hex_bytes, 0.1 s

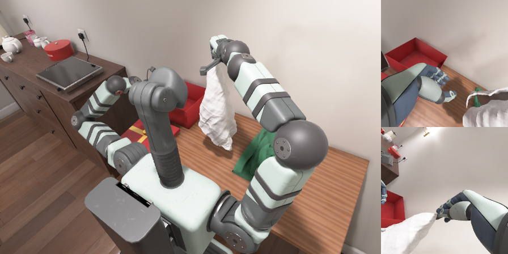R 39 390 759, -7 82 57, -19 -57 80, 0, tips 11 39 105, 18 41 105, 4 43 107, -10 38 103. L -113 597 859, 89 42 -18, 1 -40 -91, 26, tips 13 -20 104, 18 -59 105, 3 -59 105, -10 -60 102. Base. Camera 863, -8 67 73, 99 11 0

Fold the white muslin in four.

800800800800800800FEB800800800800800800800800800800800800800800800800800800AC2800800800800800800800800800800800800800800800
